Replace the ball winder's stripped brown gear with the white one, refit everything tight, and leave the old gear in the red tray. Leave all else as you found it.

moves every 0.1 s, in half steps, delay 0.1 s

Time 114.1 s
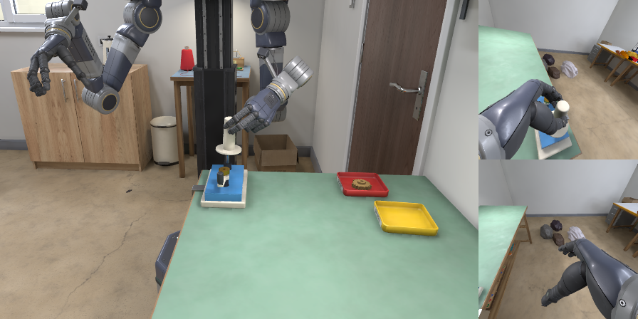C522 R396544476547583469454493412096t515488623i521606624m504606625r487607622l472604602e386570556 L496572484424565508511500599023t515475624i524437625m506437625r490458556l478459551e529583570

hold
hold
L501498502
hold
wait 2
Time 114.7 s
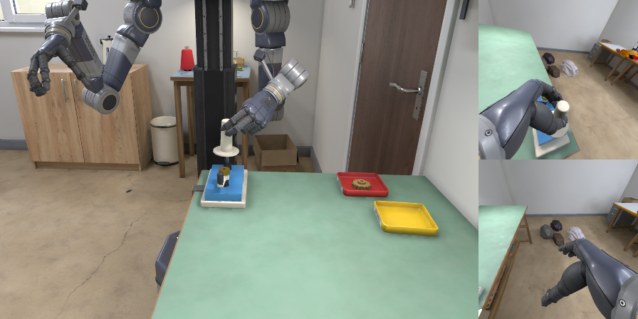C522 R396544476547583469454493412096t515488623i521606624m504606625r487607622l472604602e386570556 L494574486425565509511499599023t515475624i524437625m506437625r490458556l478459551e527583572

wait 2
L504504502497500497500
L504508502495500491500
L501508502
L500510503
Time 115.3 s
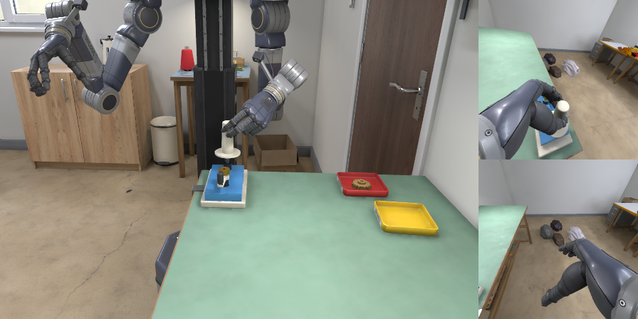C522 R396544476547583469454493412096t515488623i521606624m504606625r487607622l472604602e386570556 L495575485427568507511501599023t515475624i524437625m506437625r490458556l478459551e527583572

L501512502
L501510502
hold
hold
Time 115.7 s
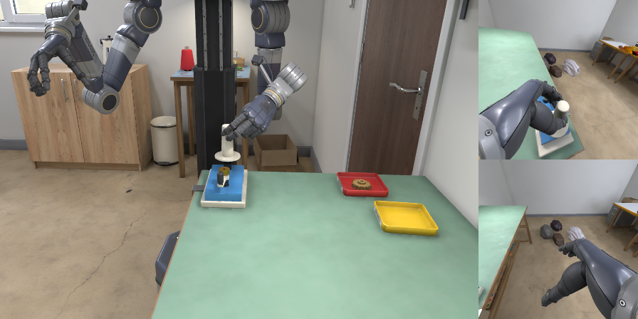C522 R396544476547583469454493412096t515488623i521606624m504606625r487607622l472604602e386570556 L495577485427568508511501599023t515475624i524437625m506437625r490458556l478459551e526583573

L501500502
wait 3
L503508503t502469488i497514495m499515493
L503520503t505455478i496522491m499522489
L501524502t505454477m499523488
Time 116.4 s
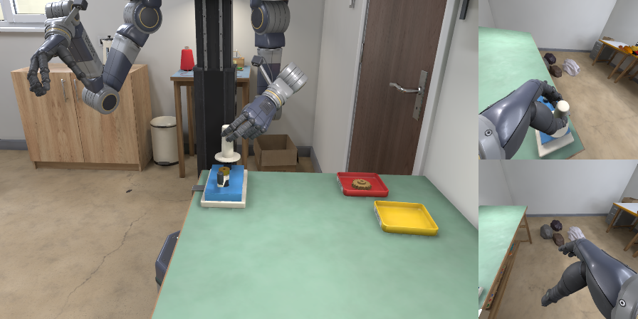C522 R396544476547583469454493412096t515488623i521606624m504606625r487607622l472604602e386570556 L495578486427568508511501599022t515474624i524437625m506437625r490458556l478459551e526583574

L500522503t506454477i497524490m499524488
L500520503
L501524502499500498500t505454476
L498530501
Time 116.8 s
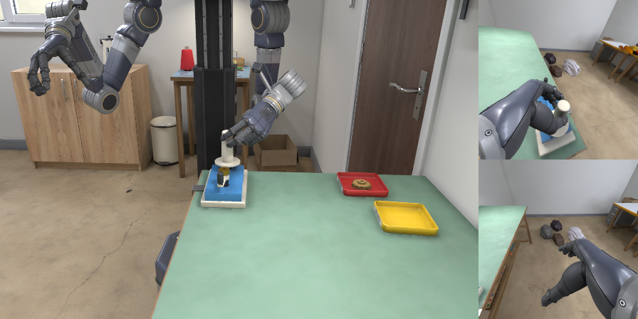C522 R396544477547583469454493412096t515488623i521606624m504606625r487607622l472604602e386570556 L495582486427568507511501599021t518474624i530439625m506438625r490458556l478459551e524583576

L498532501t502453475i489520491
L498532501
hold
Lt501455476i493524490
